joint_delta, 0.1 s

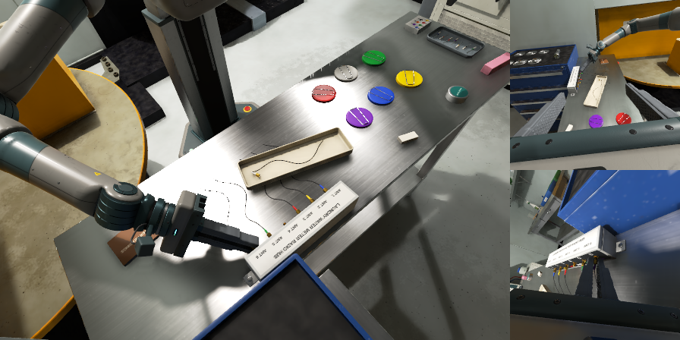R joints 61 70 -79 92 -56 19 12, 719 -395 33, 69 54 -49, -5 -63 -78, 8. L joints 59 32 -18 85 -70 96 -42, 646 162 293, -6 -92 -38, -100 4 5, 128. Torso joints 676. Camera 901 -471 600, -46 30 -84, 67 74 -10

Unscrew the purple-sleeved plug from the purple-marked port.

R526502470508463493531492
